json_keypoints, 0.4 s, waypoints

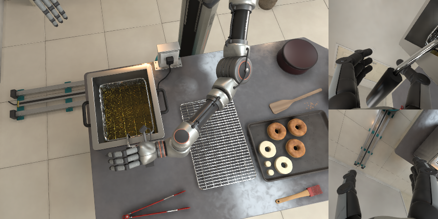R 638 -204 344, 0 0 -100, 0 100 0, 126, tips 0 -75 145, 23 74 147, 0 74 147, -23 74 147. L 856 366 233, 80 -60 1, -23 -31 -92, 57, tips 0 41 145, 23 -34 147, 0 -34 147, -23 -34 147. Base. Camera 806 549 1027, -24 -21 -95, -68 74 0
{"right": {"points": [638.5, -204.0, 463.7, 638.4, -277.0, 343.7, 638.4, -130.9, 343.7], "thumb": [0.0, -75.3, 145.1], "index": [23.0, 73.6, 146.7], "middle": [0.0, 73.6, 146.7], "ring": [-23.0, 73.6, 146.7]}, "left": {"points": [759.9, 437.7, 232.1, 847.2, 353.6, 197.4, 864.7, 377.7, 268.3], "thumb": [0.0, 40.9, 145.4], "index": [23.0, -33.6, 146.8], "middle": [0.0, -33.7, 146.8], "ring": [-23.0, -33.7, 146.8]}, "base": [0.0, 0.0, 0.000]}

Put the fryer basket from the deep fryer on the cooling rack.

{"right": {"points": [638.3, -203.7, 463.7, 638.2, -276.8, 343.7, 638.2, -130.7, 343.8]}, "left": {"points": [765.6, 432.6, 232.8, 854.3, 350.4, 205.6, 869.8, 372.1, 261.9], "thumb": [0.0, 33.0, 145.4], "index": [23.0, -25.8, 146.8], "middle": [0.0, -25.8, 146.8], "ring": [-23.0, -25.9, 146.8]}, "base": [0.2, -0.1, 0.000]}
